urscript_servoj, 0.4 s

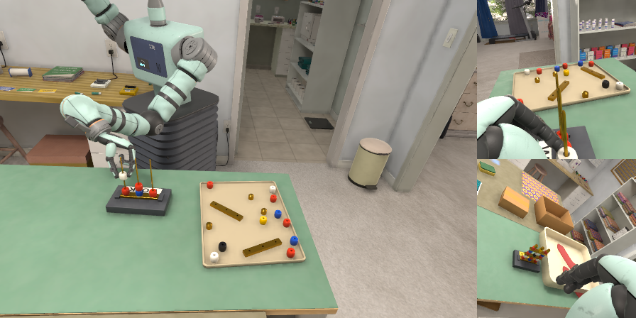R joints 151 47 -86 89 -107 111 -142, 406 3 474, 0 0 -100, 100 0 0, 81, tips 13 -10 103, 18 89 104, 3 90 105. L joints 51 -3 22 85 -17 -142 171, 539 390 97, 41 50 -77, 77 -64 -1, 8, tips 13 -25 105, 13 -53 105, 6 -38 54. Torso joints 238. Base. Camera 882 936 536, -73 -44 -53, -56 82 9
servoj([2.6328, 0.8198, -1.4933, 1.5511, -1.8739, 1.9397, -2.4809]) # right
rq_move(0) # right
set_thumb([0.013, -0.010, 0.103]) # right
set_index([0.018, 0.089, 0.104]) # right
set_middle([0.003, 0.090, 0.105]) # right
servoj([0.8958, -0.0454, 0.3902, 1.4824, -0.3006, -2.4699, 2.9918]) # left
rq_move(231) # left
set_thumb([0.013, -0.025, 0.105]) # left
set_index([0.013, -0.053, 0.105]) # left
set_middle([0.006, -0.038, 0.054]) # left
set_torso([0.238])
set_base([0.000, 0.000, 0.0000])

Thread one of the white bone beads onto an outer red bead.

servoj([0.8486, -0.0520, 0.3835, 1.4458, -0.3144, -2.4010, 3.0184]) # left
rq_move(232) # left
set_thumb([0.013, -0.024, 0.105]) # left
set_index([0.013, -0.054, 0.105]) # left
set_base([0.000, 0.000, -0.0004])
